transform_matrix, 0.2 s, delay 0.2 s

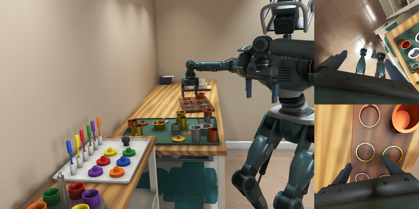R 129 -657 89, -2 -14 -99, -98 21 -1, 89. L 391 143 252, 0 0 -100, 0 -100 0, 110. Base. Camera 1295 846 536, -50 -83 -26, -85 53 -7
right matrix: -0.210 -0.978 -0.020 0.129 -0.967 0.211 -0.141 -0.657 0.142 -0.010 -0.990 0.089; gripper: 0.089
left matrix: 1.000 0.000 0.000 0.391 0.000 -1.000 0.000 0.143 0.000 0.000 -1.000 0.252; gripper: 0.110
base: 0.000 0.000 0.000

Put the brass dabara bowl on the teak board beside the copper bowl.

right matrix: -0.052 -0.999 0.009 0.222 -0.992 0.051 -0.113 -0.615 0.112 -0.015 -0.994 0.087; gripper: 0.095
left matrix: 1.000 0.001 0.000 0.391 0.001 -1.000 -0.001 0.143 0.000 0.001 -1.000 0.252
